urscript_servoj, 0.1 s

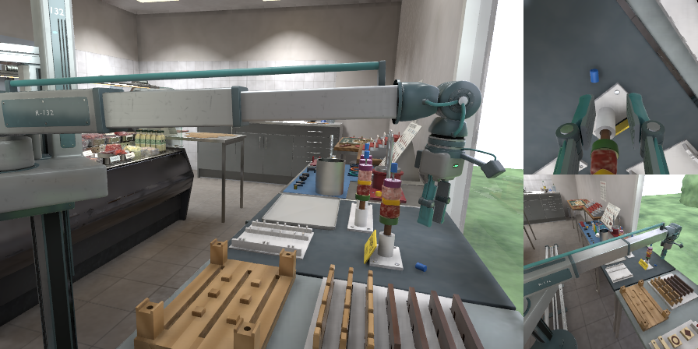R joints -36 93 277 277 2 -96 -134, 855 595 954, -6 1 -100, -16 -99 0, 30. Torso joints 632. Base. Camera 1110 -117 1167, -71 67 -20, 68 73 3
servoj([-0.6271, 1.6290, 0.277, 0.277, 0.0420, -1.6742, -2.3468])
rq_move(175)
set_torso([0.632])
set_base([0.000, 0.000, 0.0000])

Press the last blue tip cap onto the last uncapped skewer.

servoj([-0.6358, 1.5669, 0.284, 0.284, 0.1062, -1.6694, -2.3366])
set_base([0.000, 0.000, -0.0001])
